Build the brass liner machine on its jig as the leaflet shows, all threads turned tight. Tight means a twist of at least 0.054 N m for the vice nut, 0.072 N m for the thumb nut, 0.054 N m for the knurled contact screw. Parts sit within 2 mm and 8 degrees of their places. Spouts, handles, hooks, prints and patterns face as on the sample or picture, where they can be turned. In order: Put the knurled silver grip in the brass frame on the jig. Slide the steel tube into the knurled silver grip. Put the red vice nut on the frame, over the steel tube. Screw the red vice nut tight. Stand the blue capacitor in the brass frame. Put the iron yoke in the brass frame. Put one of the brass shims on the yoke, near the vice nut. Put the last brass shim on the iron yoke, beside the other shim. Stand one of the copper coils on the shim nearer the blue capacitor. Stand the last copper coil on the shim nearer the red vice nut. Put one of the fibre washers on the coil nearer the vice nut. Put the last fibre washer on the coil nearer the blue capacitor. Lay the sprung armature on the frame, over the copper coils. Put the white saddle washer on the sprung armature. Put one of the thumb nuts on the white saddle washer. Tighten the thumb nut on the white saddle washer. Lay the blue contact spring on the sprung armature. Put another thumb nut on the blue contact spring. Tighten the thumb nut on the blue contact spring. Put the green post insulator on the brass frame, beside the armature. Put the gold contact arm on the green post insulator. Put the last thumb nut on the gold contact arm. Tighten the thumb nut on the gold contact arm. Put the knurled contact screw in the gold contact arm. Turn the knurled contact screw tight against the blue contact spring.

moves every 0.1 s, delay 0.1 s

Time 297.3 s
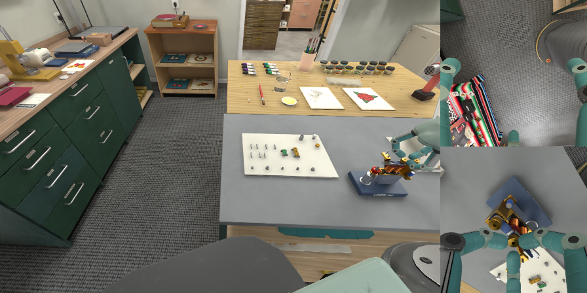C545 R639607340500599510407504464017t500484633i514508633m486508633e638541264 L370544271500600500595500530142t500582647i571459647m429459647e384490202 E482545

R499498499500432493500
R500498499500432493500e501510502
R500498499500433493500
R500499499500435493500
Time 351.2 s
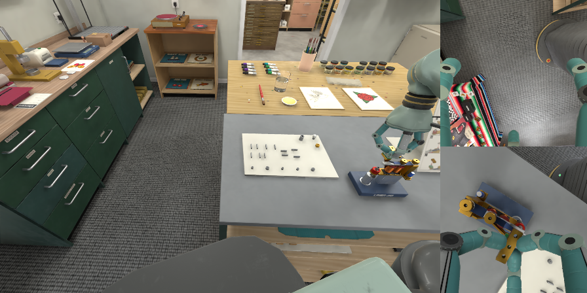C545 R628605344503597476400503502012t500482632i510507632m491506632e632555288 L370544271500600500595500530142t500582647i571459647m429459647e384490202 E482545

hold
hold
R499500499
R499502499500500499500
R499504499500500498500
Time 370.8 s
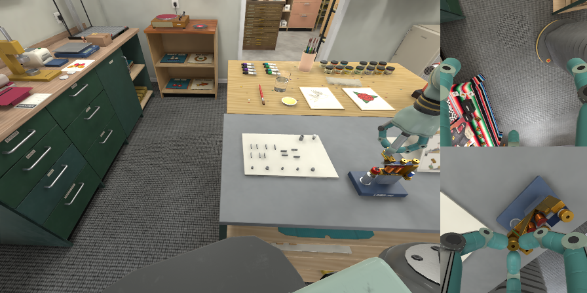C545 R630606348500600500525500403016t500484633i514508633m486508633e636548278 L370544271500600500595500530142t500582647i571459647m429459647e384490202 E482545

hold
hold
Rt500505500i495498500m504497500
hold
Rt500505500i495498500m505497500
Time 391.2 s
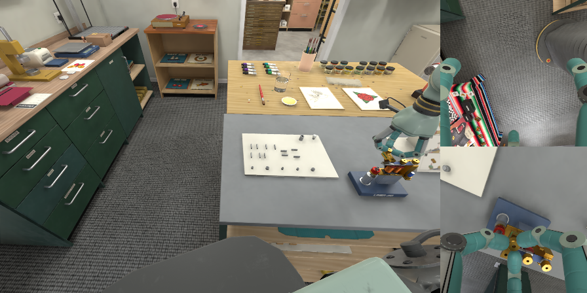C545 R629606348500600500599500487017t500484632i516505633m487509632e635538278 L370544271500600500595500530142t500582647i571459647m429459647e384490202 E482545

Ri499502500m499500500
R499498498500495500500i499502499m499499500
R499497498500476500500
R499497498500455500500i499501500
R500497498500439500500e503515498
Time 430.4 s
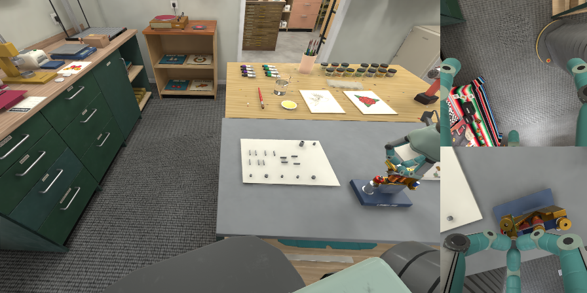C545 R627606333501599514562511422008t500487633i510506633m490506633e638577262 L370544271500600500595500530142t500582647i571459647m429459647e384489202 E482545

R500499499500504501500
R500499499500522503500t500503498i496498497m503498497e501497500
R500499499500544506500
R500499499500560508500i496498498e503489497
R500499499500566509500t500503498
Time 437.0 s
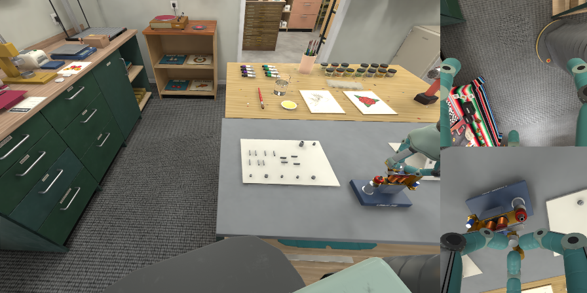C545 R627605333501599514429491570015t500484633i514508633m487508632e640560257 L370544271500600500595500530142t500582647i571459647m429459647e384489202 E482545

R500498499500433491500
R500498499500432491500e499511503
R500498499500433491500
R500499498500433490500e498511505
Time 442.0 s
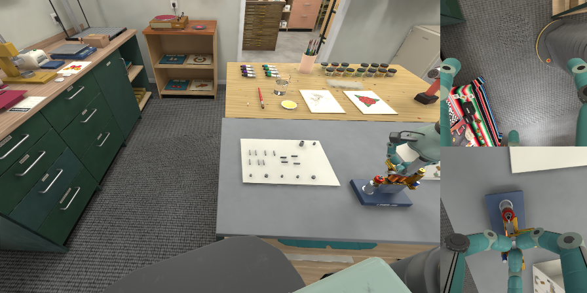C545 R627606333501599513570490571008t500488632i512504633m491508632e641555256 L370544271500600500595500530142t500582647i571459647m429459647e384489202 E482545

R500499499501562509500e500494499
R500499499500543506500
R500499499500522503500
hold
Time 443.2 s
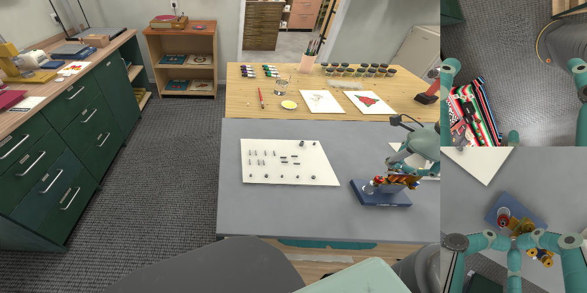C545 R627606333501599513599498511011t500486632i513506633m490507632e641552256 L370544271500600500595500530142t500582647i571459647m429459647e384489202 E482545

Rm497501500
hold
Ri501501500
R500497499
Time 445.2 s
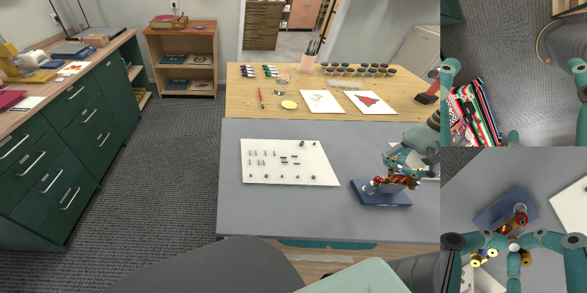C545 R627607332500600500462500593016t500484632i514508633m486508632e640557264 L370544271500600500595500530142t500582647i571459647m429459647e384489202 E482545

hold
Rt500505500i495498500m504498500
hold
Rm501499500
Rt500500499i498499499
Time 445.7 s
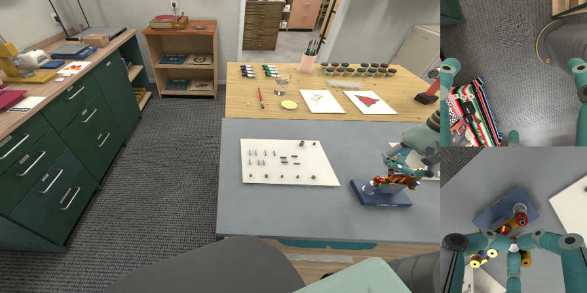C545 R626607332500600500462500593011t500487632i511506633m487507633e640557264 L370544271500600500595500530142t500582647i571459647m429459647e384489202 E482545

Rt500503497i494497495m506496496
Rt500507495i489494491m511494492
R500499499500503500500t500506496i491495493m510495493
R500498499501517500500t500505497
R500498499501532500500
R500498499501543500500i491496494m509495494
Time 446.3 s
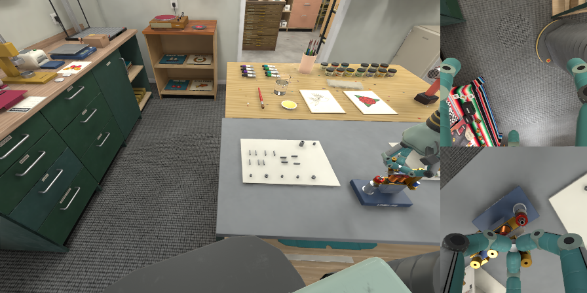C545 R626607332500600500472500596009t500488631i511505632m489507632e640556264 L370544271500600500595500530142t500582647i571459647m429459647e384489202 E482545

R500498499500546500500e501496502
R500498499500546500500
R499498499500543500500i488498493m506492494
R500498499500530500500i488500493
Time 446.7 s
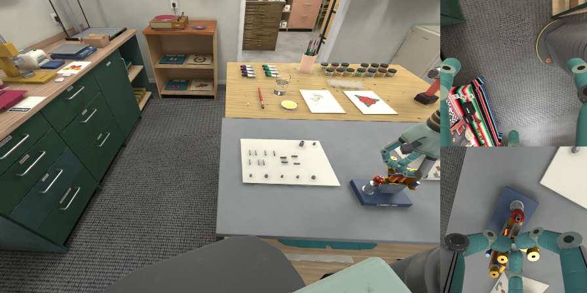C545 R627607333500600500518500598009t500488631i512503632m491509632e640555264 L370544271500600500595500530142t500582647i571459647m429459647e384489202 E482545

R500498499
Rm505490494
Rt500506496i487500492m506489492
Rt500507495i485500491m508488491
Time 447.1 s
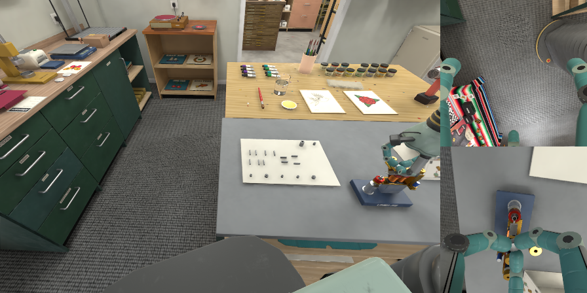C545 R626607333500600500543500590009t500488632i512503632m491509632e640554264 L370544271500600500595500530142t500582647i571459647m429459647e384489202 E482545

Rt500505497i490498494m507493494
Rt500502499i497500498m502498498
Rt500499500i501500500m499501500
Rt500497500i502501500m498501500
Ri502501500m498501500
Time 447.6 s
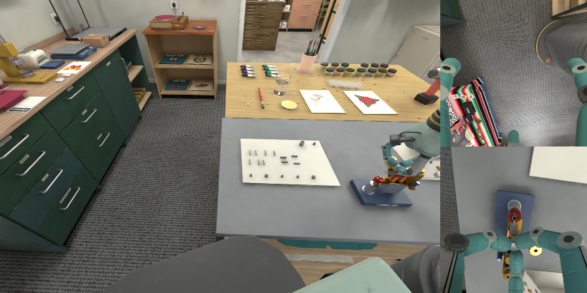C545 R627607333500600500543500590010t500488632i513503632m490510632e640554264 L370544271500600500595500530142t500582647i571459647m429459647e384489202 E482545

Rm498501500
R500498499i501501500m499500500
R499493499
R499486499i501502500
R499480499i500502500m499499500
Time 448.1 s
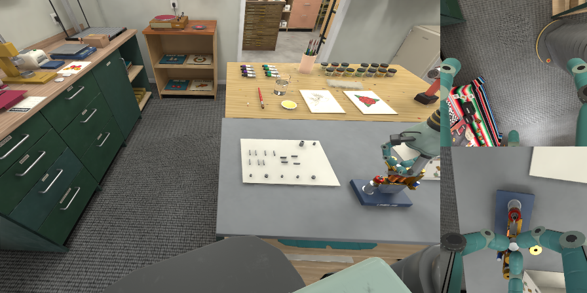C545 R627607333500600500543500590014t500485632i515504632m488510632e640554264 L370544271500600500595500530142t500582647i571459647m429459647e384489202 E482545

R499478499t500499501i499503500m499498501e500501504
R500480499m498498501
R500484499
hold
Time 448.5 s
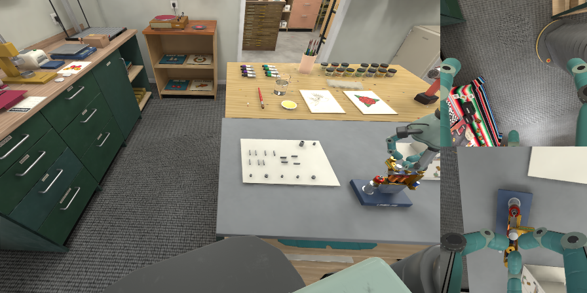C545 R627600333500600500543500590015t500485632i514507632m487508633e640553265 L370544271500600500595500530142t500582647i571459647m429459647e384489202 E482545

hold
hold
R500497498t500499500i501501500
R503492495t500491500i508505500m492505500
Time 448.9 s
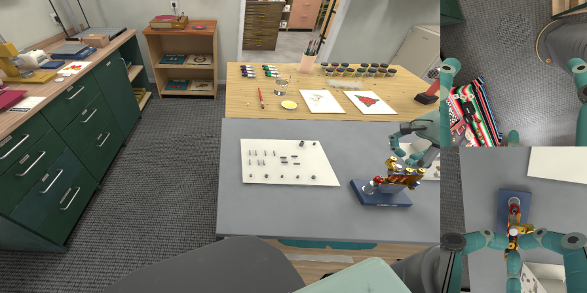C545 R627598333500600500543500590015t500485632i514507632m486508633e640553265 L370544271500600500595500530142t500582647i571459647m429459647e384490202 E482545

R506484490t500487501i510506500m490506500
R512473483m491505500
R516466478t500495500i505503500
R517464477e501483482
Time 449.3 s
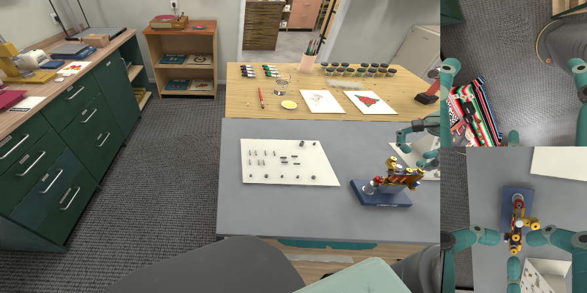C545 R629593329500600500543500590037t500472633i523513632m477513633e640552263 L370544271500600500595500530142t500582647i571459647m429459647e384490202 E482545

R515467479e500477483
R511474484e499477488
R508481489e499484491
R504490494
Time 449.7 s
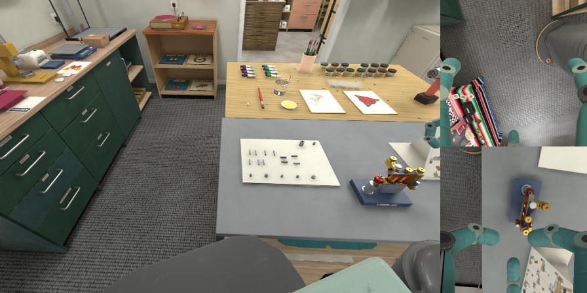C545 R634582323500600500543500590040t500472633i524514632m476514633e640545257 L370544271500600500595500530142t500582647i571459647m429459647e384489202 E482545

hold
hold
hold
hold
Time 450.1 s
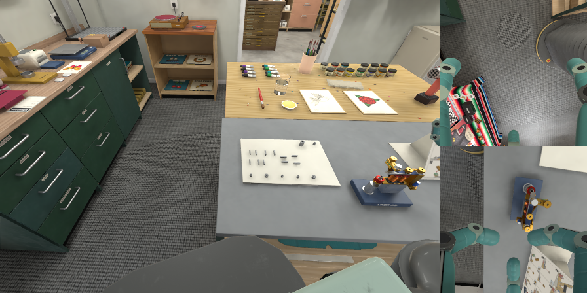C545 R635580322500600500543500590040t500472633i524514632m476514633e640543255 L370544271500600500595500530142t500582647i571459647m429459647e384489202 E482545

hold
hold
hold
hold
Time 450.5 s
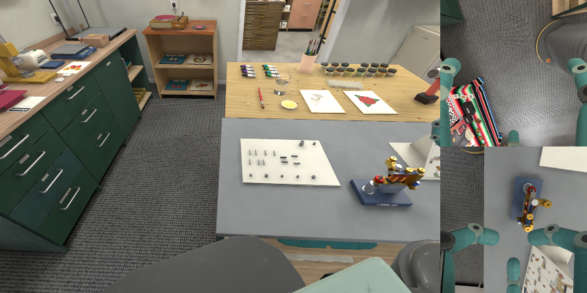C545 R635580322500600500543500590040t500472633i524514632m476514633e640543255 L370544271500600500595500530142t500582647i571459647m429459647e384489202 E482545

hold
hold
hold
hold
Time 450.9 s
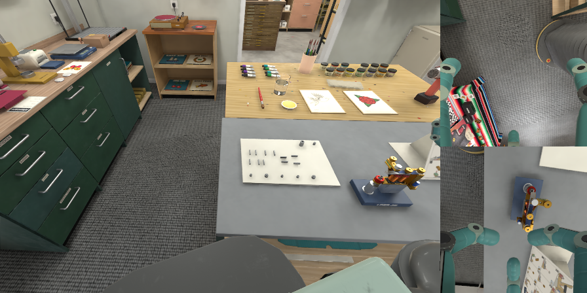C545 R635580322500600500543500590040t500472633i524514632m476514633e640543255 L370544271500600500595500530142t500582647i571459647m429459647e384489202 E482545

done
